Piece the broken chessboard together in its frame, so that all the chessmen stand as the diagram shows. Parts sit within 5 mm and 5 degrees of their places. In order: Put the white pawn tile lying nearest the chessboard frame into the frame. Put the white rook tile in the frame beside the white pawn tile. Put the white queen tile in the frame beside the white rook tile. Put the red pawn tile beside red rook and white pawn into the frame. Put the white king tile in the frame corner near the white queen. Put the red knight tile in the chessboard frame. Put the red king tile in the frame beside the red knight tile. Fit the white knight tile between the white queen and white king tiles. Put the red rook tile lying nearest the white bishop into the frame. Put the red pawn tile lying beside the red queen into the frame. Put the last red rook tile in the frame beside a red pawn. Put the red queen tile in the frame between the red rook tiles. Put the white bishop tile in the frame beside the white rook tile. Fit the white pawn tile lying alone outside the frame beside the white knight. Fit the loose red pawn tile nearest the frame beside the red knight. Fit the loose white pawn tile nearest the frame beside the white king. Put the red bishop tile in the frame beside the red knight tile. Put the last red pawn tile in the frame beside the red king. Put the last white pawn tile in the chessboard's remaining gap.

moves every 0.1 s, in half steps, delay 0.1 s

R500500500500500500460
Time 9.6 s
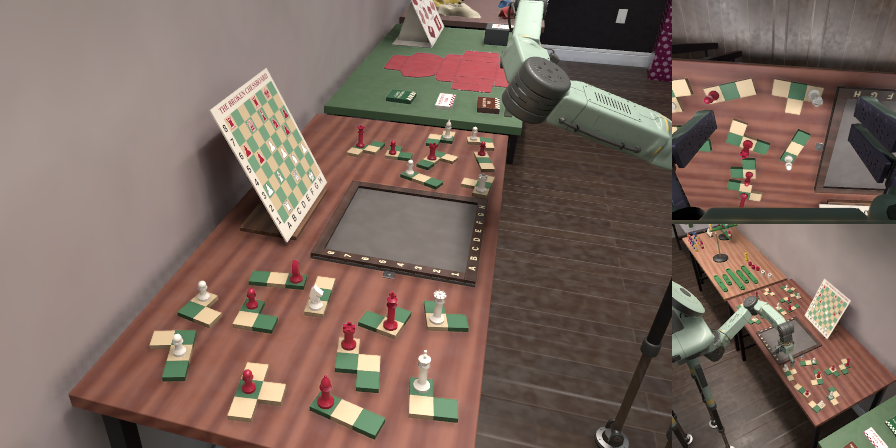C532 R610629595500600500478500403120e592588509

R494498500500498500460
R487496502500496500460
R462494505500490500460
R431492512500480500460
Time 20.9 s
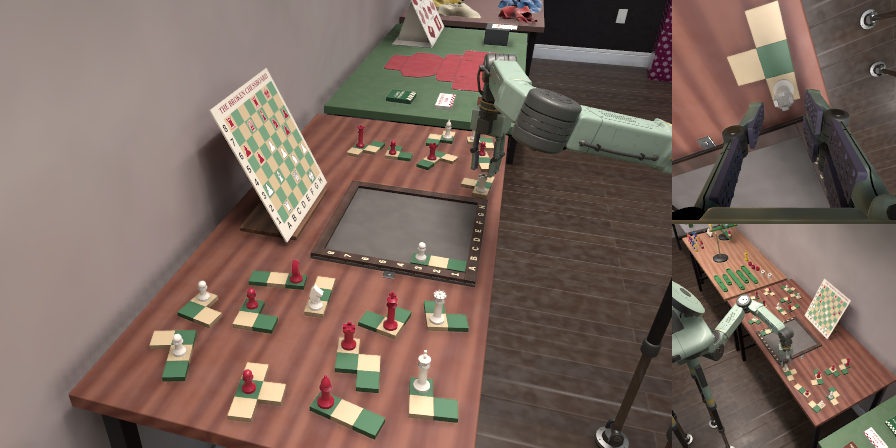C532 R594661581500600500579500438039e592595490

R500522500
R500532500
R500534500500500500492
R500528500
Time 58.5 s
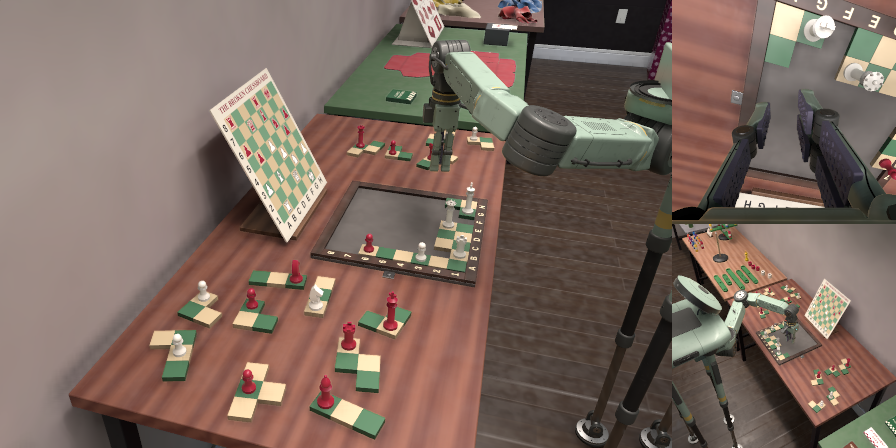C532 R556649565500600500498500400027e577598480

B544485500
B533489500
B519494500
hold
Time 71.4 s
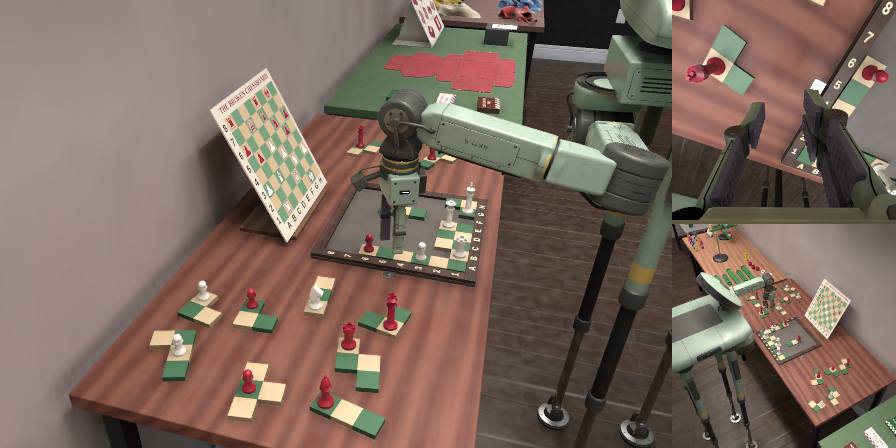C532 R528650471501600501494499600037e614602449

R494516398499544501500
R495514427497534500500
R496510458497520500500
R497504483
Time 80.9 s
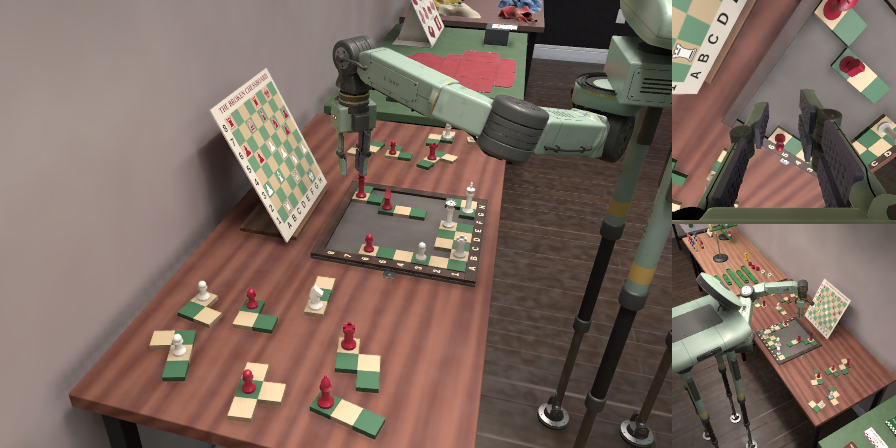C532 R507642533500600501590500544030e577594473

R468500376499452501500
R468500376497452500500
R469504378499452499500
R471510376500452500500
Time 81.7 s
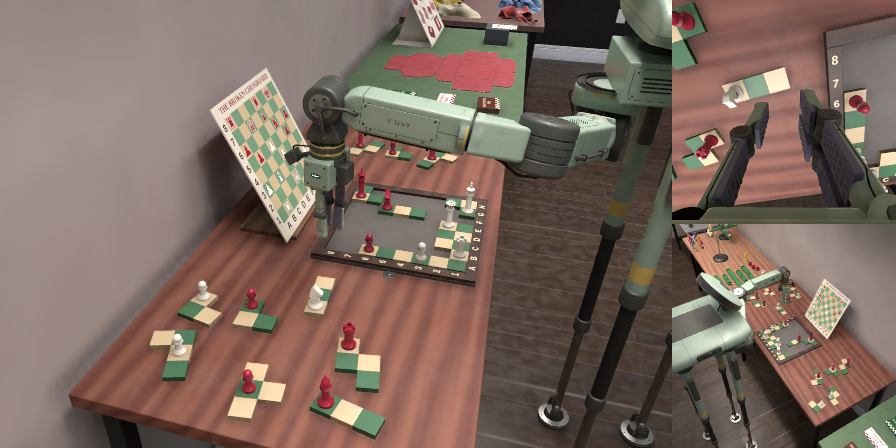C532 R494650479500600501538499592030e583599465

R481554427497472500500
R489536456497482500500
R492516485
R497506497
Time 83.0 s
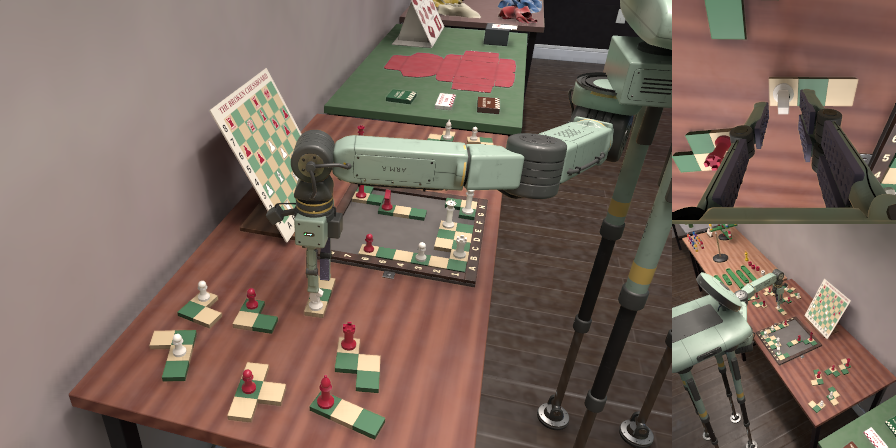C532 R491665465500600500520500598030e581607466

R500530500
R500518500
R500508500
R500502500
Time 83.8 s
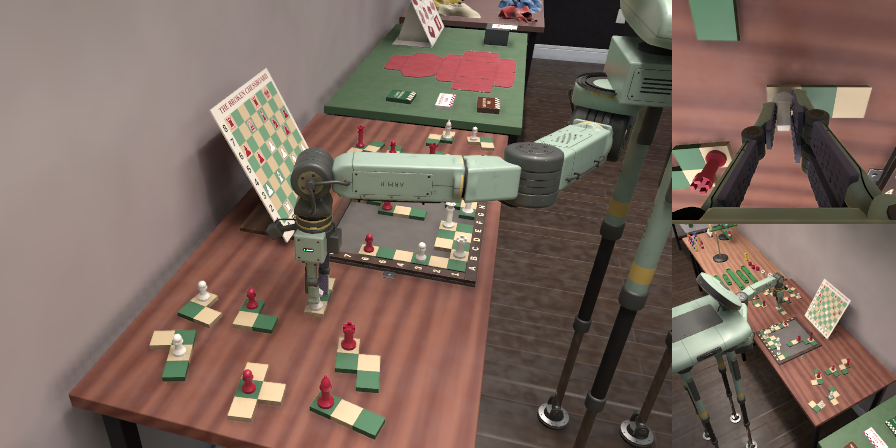C532 R491670465500600500520500598012e581609465

hold
hold
hold
hold
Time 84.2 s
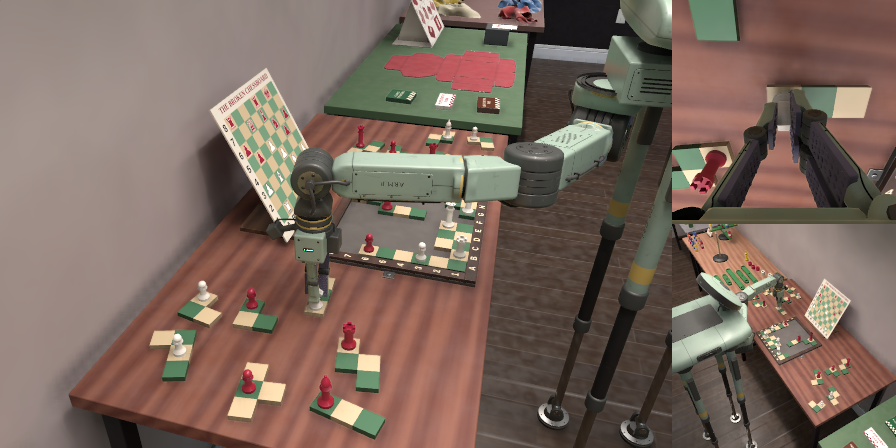C532 R491670465500600500520500598011e581609465

R500498500
R500486500
R500474500
R500458500
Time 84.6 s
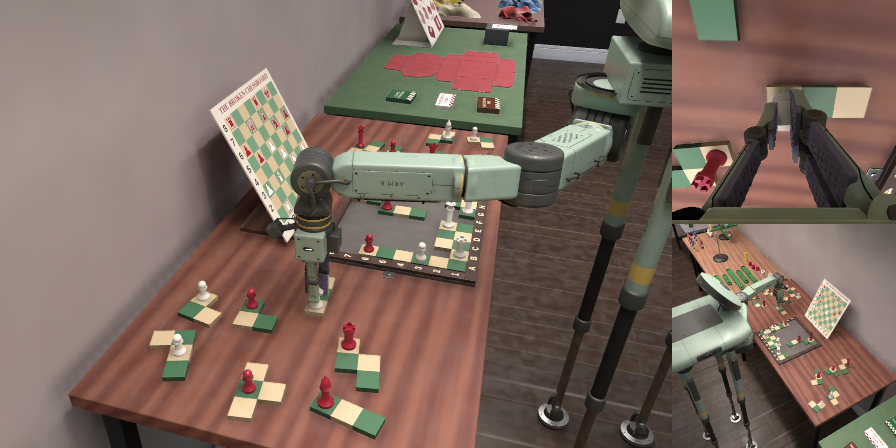C532 R491668465500600500520500598011e581608466

R500450500
R500454500
R500468500
R500484500
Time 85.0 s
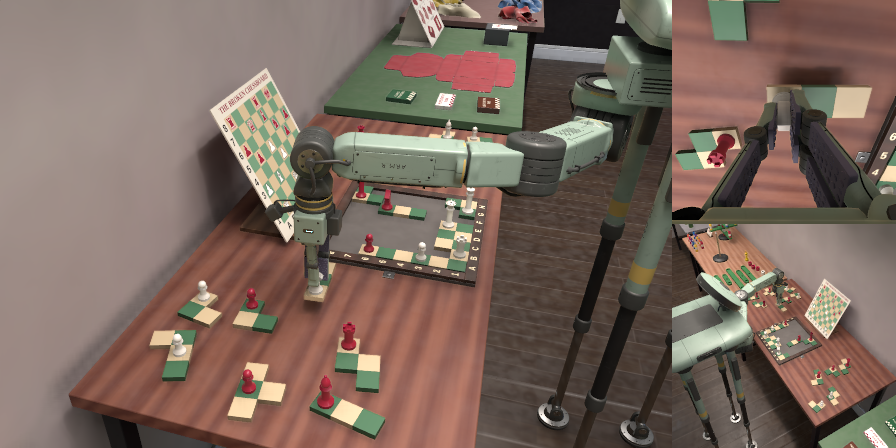C532 R491659465500600500520500598011e581603467

hold
hold
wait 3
R501500499
hold
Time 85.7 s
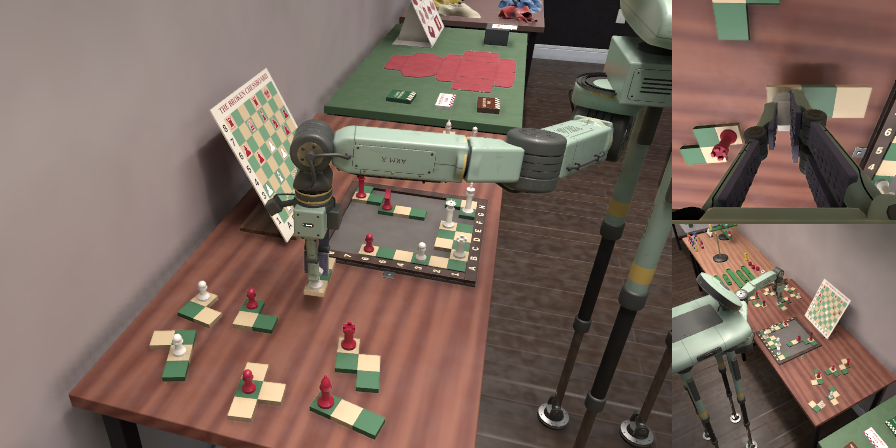C532 R491658465500600500520500598011e581603467

hold
hold
R506494505500504500500
R515482517500510500500
R534456540500524500500
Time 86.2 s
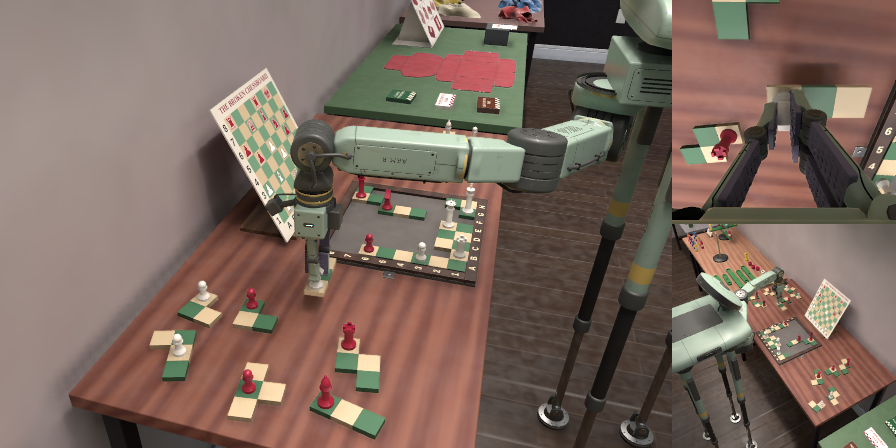C532 R492657465500600500522500598011e582602466

R553436563500536500500
R570424583500548500500e552464474
R581426598501556499500
R584450601501558499500
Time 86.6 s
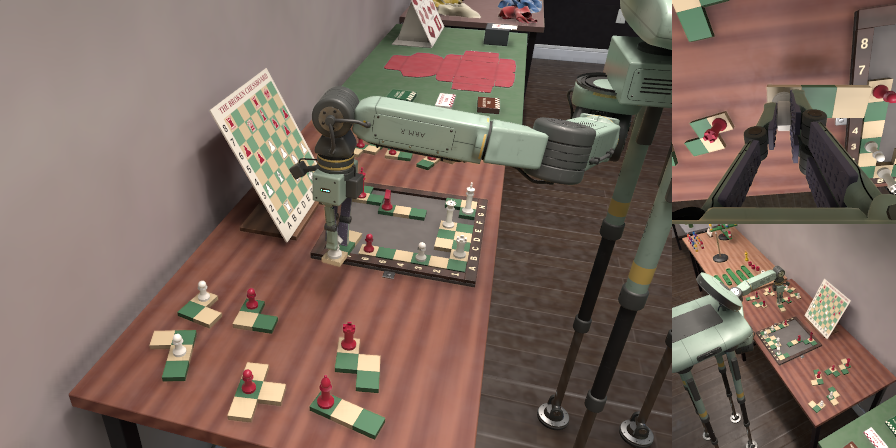C532 R502645478499600499545501589011e590596461

R587472603503560497500
R584488601503558497500
R582496599501558499500
R584500604501560499500
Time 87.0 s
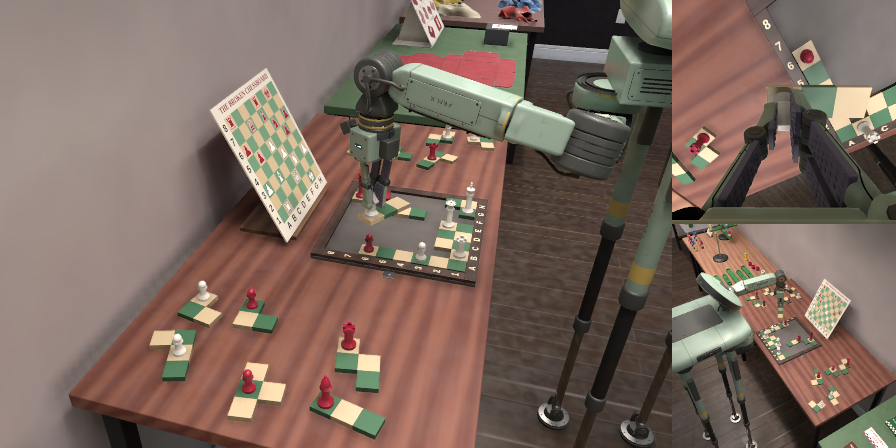C532 R522638502499600499582501558011e600592457

R584500601503558497500
R584502604501560496500
R584502604501560499500
R584500604501560499500
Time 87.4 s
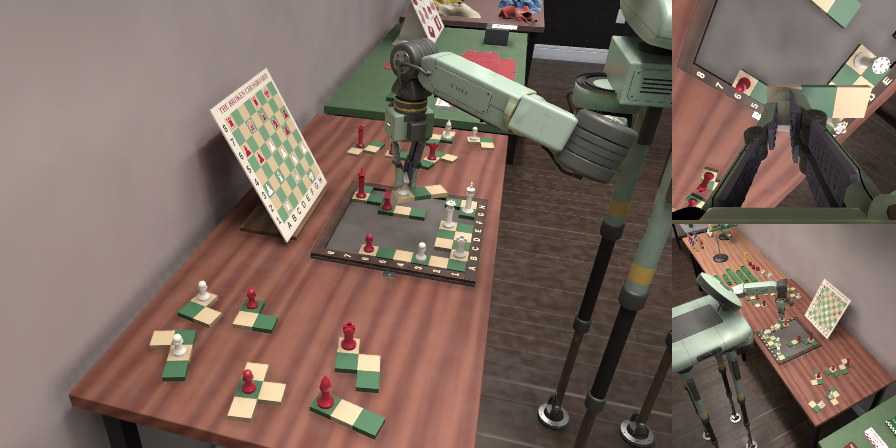C532 R540638524499600499598501518011e599593458

R581504598501556499500
R569520584501548499500
R554542568503538497500
R532568541503524497500
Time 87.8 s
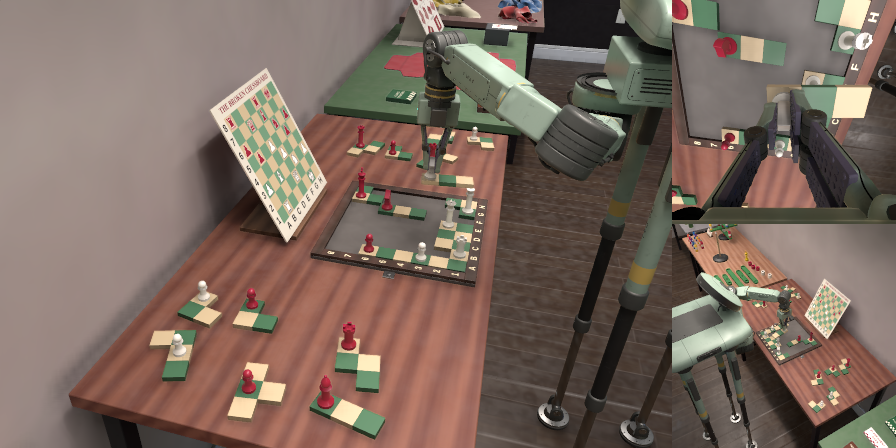C532 R555640541499600499599501483011e593593461

R513586521501512499500
R504588507
R501574501
R500550500
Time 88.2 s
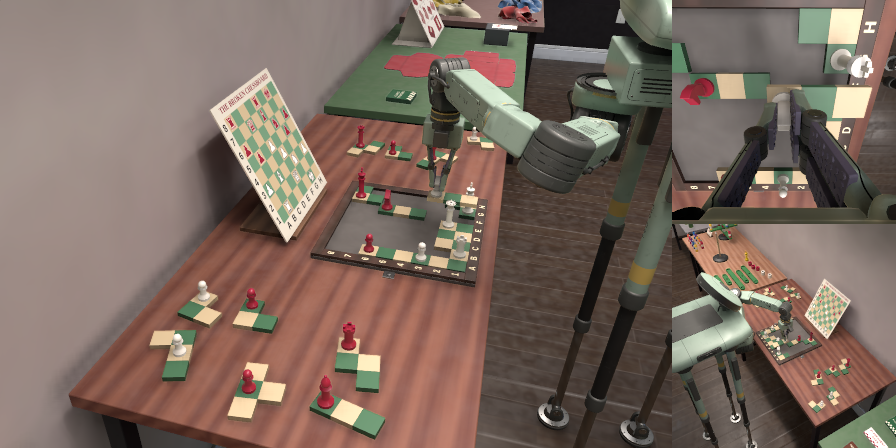C532 R559659547500600500596500472011e588602461

R500524500
R500508500
hold
R500500500
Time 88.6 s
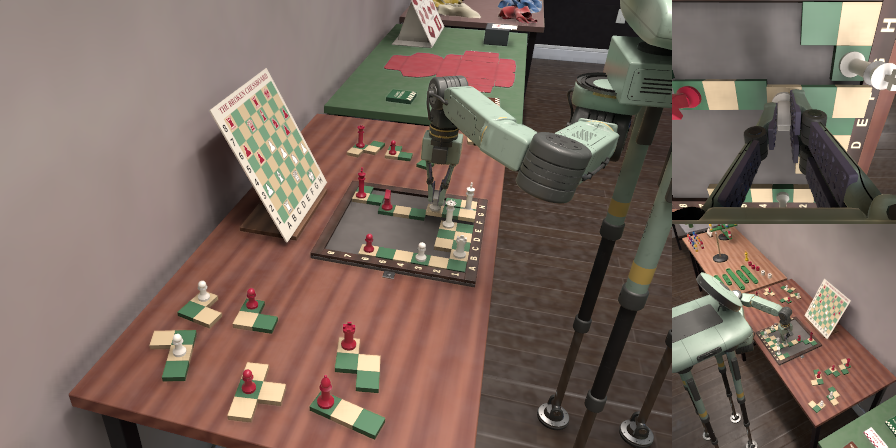C532 R559664547500600500596500472011e588604461

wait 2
R499506501
R499512501
R500516500
R500518500
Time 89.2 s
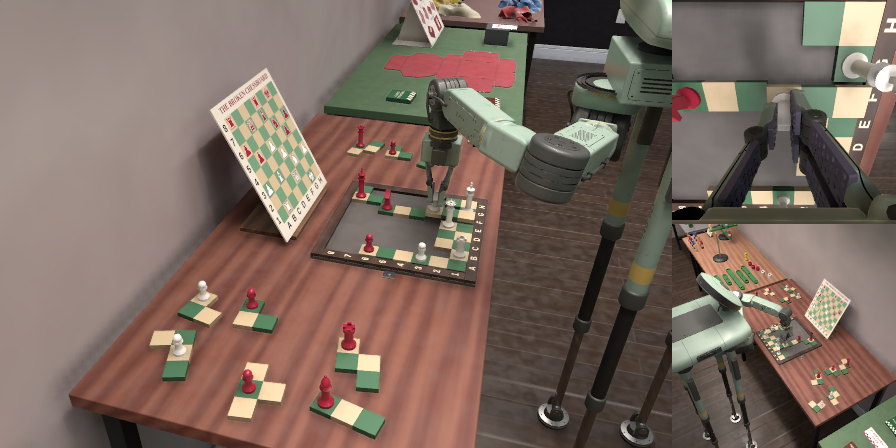C532 R559665547500600500596500472011e587604461

R500516500
R501512501
R501506501
hold
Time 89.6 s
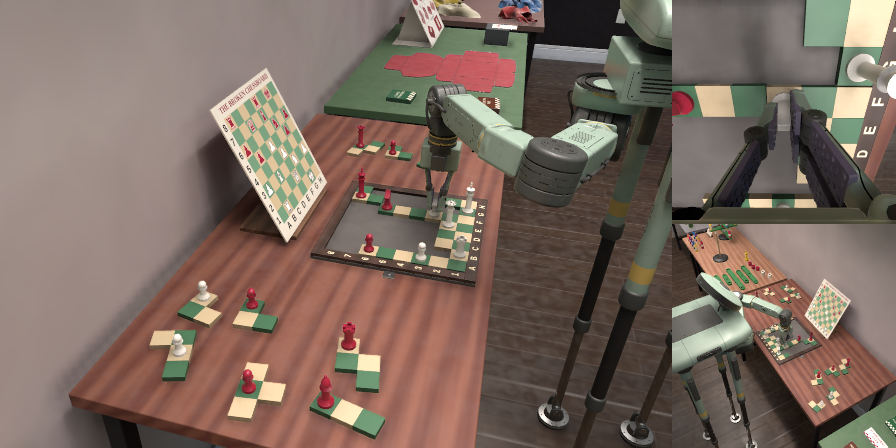C532 R559668547500600500596500472011e587606461

hold
R500500500
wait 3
R500500500500500500510
R500500500500500500508
hold
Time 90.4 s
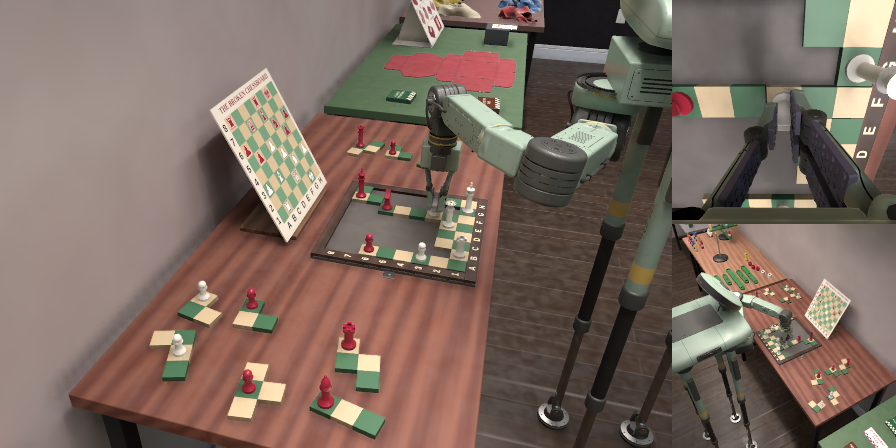C532 R559668547500600500596500472014e587606461

hold
R500498500
R501492499
R501478499
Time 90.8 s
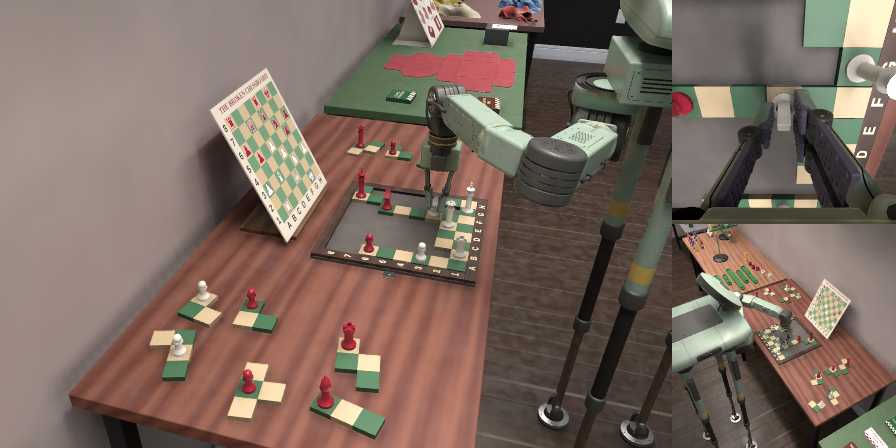C532 R559668547500600500596500472019e587606461

R501454499
R500434506
R502430516
R505438538500502500520
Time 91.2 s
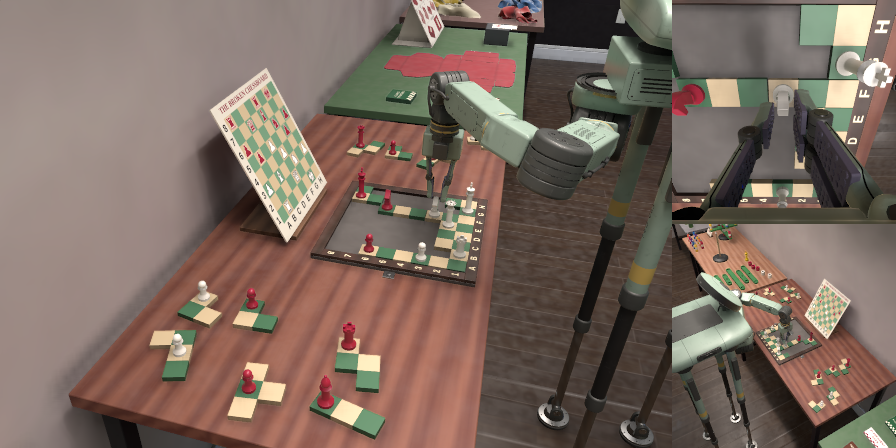C532 R559657548500600500596500472019e587599463

R509462569
R512482599500502500500
R513494617500504500500
R515498627500504500500
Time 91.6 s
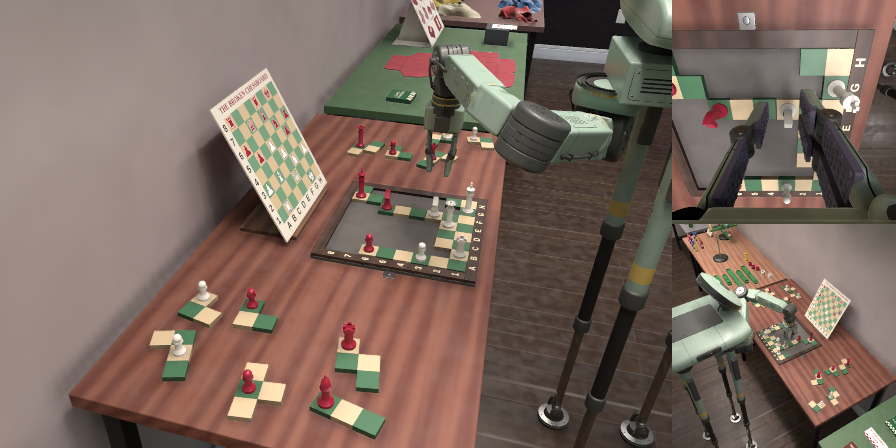C532 R561650565500600500596500470038e572591479

R517500625
R517500625503504500500
R515500627503504500500e444500623
R515506627501504501500e445528632
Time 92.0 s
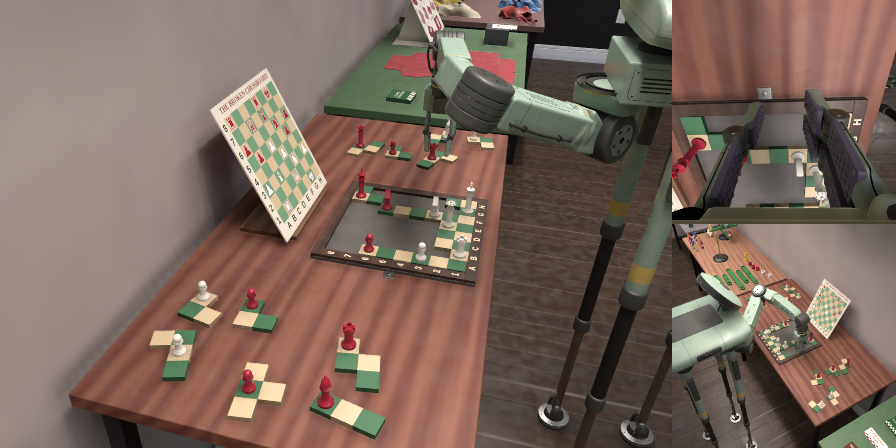C532 R565650592500600500595500468039e558588505

R515518630501504501500e455532633
R515532621
R513546606503502500500
R510550583503504500500
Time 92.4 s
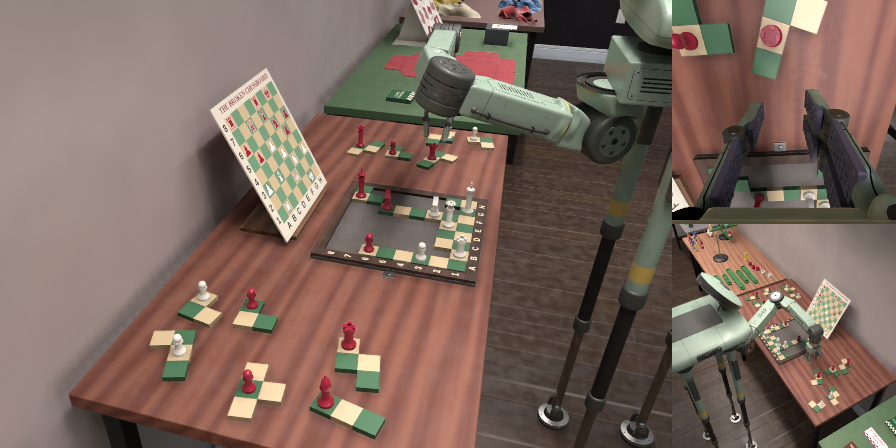C532 R568653616500600499594500466039e552592527

R506538552
R501522525
hold
hold
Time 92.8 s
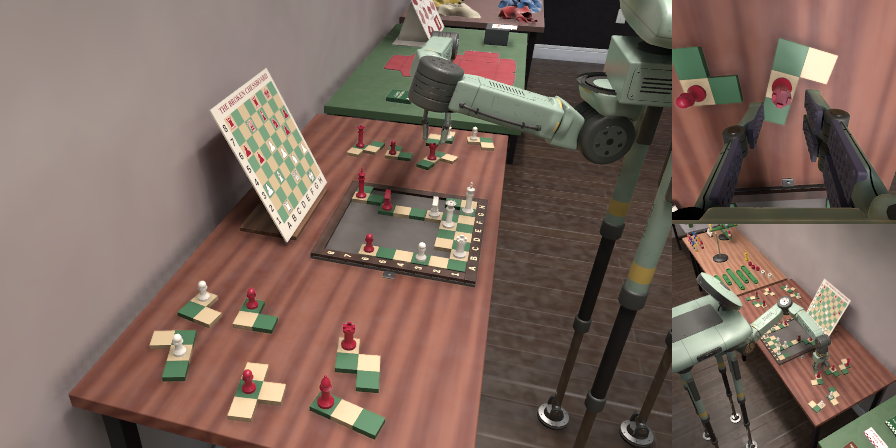C532 R569661628500600500593500464039e551596540

R500500500500500500500
R500500500
R500504500
R499514499
